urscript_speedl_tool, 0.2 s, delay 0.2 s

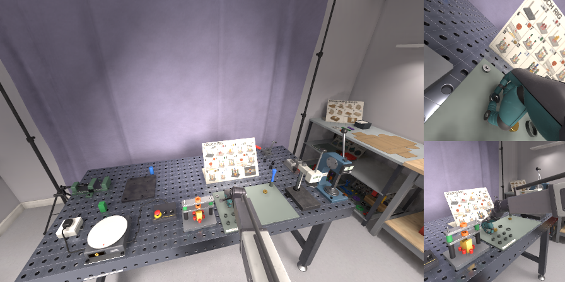R 101 866 780, -1 100 4, -20 -4 98, 4, tips 18 30 104, 18 64 104, 7 33 78, -8 29 71, -16 30 61. Base. Camera 1720, 0 47 88, 100 0 0

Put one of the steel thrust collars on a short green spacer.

speedl(in_tool([0.004, 0.003, -0.051, 0.00, 0.00, 0.00]), a=5)
rq_move(255)
set_thumb([0.000, 0.000, 0.000])
set_index([0.000, 0.000, 0.000])
set_middle([0.000, -0.001, -0.012])
set_ring([0.001, -0.001, -0.010])
set_little([-0.001, 0.002, -0.005])
set_base([0.000, 0.000, 0.00])
